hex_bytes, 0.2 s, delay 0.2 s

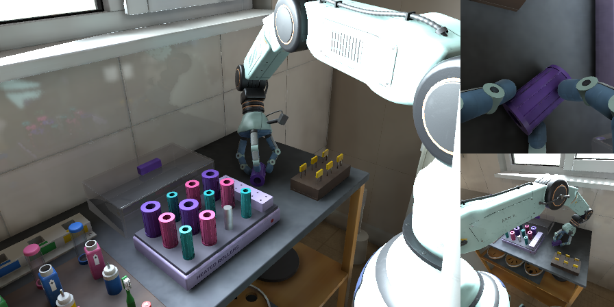R 51 481 838, 3 80 -60, -92 -21 -32, 43, tips 0 -30 146, 26 15 145, -25 14 146. Base. Camera 1272, -2 46 89, 100 5 0

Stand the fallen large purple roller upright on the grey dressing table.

81A7FF7DB8B779A996D16800800800800800800800800800800800800
